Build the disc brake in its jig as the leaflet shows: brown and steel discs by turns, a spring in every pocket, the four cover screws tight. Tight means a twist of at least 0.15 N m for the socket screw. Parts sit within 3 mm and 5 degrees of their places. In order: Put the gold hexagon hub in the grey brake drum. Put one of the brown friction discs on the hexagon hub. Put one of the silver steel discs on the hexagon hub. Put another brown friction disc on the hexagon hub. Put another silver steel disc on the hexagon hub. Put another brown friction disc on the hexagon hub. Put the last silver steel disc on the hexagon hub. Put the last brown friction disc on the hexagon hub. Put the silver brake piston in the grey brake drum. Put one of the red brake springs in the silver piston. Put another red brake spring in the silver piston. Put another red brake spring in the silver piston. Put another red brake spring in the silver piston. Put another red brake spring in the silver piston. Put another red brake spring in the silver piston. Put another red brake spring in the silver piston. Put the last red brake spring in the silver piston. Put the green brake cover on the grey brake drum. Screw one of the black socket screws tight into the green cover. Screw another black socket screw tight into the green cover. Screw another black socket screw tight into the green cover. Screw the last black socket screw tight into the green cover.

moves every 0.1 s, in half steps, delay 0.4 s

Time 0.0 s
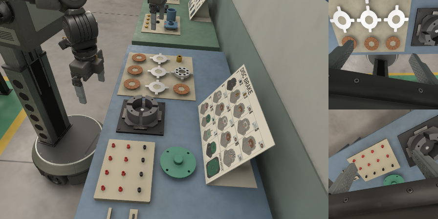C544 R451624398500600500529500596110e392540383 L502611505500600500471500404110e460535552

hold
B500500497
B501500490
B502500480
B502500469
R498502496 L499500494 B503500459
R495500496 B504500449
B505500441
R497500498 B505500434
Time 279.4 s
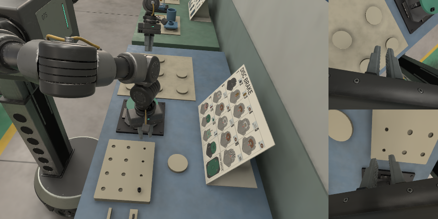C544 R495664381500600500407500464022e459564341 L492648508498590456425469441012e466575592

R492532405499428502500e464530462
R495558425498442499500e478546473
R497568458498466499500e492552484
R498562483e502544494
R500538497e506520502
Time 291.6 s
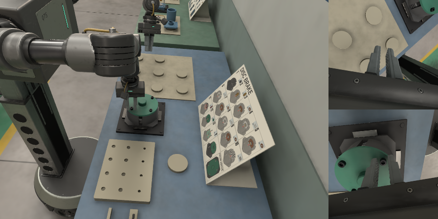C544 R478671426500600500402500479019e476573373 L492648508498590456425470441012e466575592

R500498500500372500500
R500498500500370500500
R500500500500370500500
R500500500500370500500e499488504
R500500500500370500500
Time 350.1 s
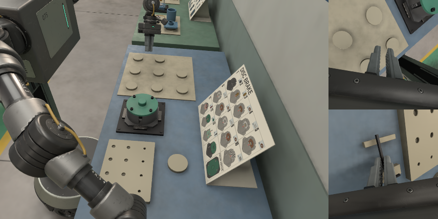C544 R478689317486583554503446584005e446599324 L493648508498590456425469441012e466576592

hold
R500502500500500500510
R500502500500500500509
hold
hold
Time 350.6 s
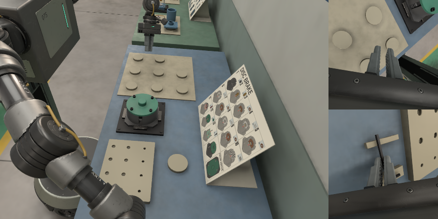C544 R477690317486583554503446584005e446601324 L492648508498590456425469441012e466575592

hold
hold
hold
hold
R507480488499504494500 L500500500500500500540
R510458477500506490500 L500500500500500500540
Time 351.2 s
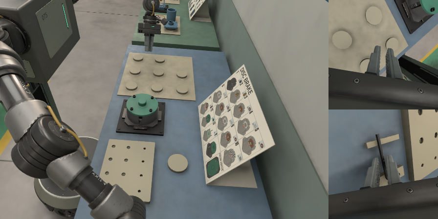C544 R477690317486583554504446584014e446601324 L492648508498590456425469441012e466576592

R510430475500508487500 L498500499500500500540
R507412481500508487540 L497500500500500500538
R506400489499506489540
R502400497499506492540
R502412501501504493540
R500434503501502496532e471456488
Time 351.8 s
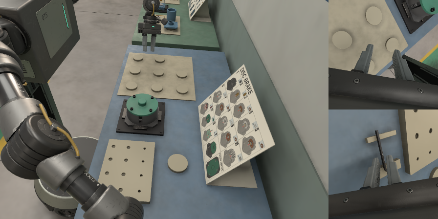C544 R479683314493584554503446584014e442596321 L492648507498590456425469441046e466576592

R500466503
hold
R500500500
R500500500
hold
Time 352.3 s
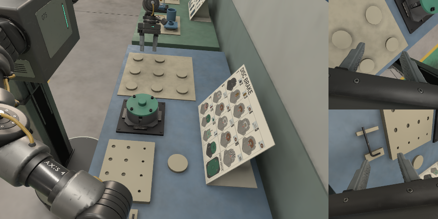C544 R480661312502584554503446584057e432581314 L492648508498590456425469441070e466576592

L500498500
hold
hold
hold
hold
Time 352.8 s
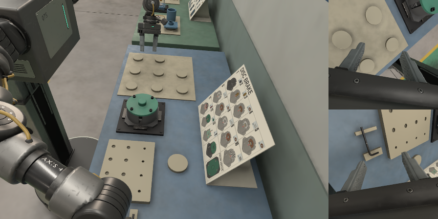C544 R480659312502584554503446584070e431580314 L492648508498590456425469441070e466576592

hold
hold
hold
hold
hold
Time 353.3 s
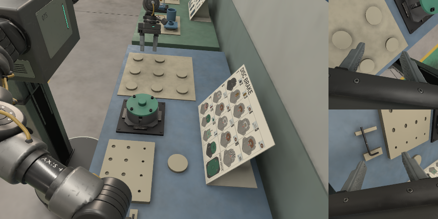C544 R480659312502584554503446584070e431580314 L492648507498590456425469441070e466576592

hold
hold
hold
hold
hold
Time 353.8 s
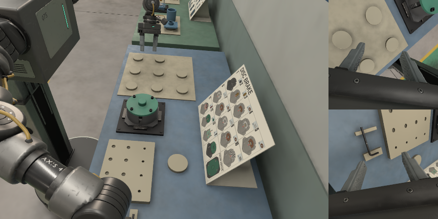C544 R480659312502584554503446584070e431580314 L492648508498590456425469441070e466576592

done
